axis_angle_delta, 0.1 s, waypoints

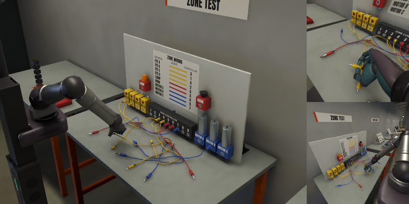R 380 -125 71, -18 44 -88, 93 38 -1, 0, tips 17 35 106, 19 56 108, 7 45 62, -10 43 55, -22 42 50. Base. Camera -443 -1529 1077, 56 70 -45, 77 -64 -2

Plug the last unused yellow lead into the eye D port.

position: 0.8 4.0 0.9; rotation: 0.04 -0.03 -1.00 13.5; gripper: 0.1; thumb: 0.4 2.2 -1.5; index: 0.4 -2.0 -1.5; middle: 0.0 0.0 0.0; ring: 0.0 0.0 -0.1; little: 0.0 0.0 0.0
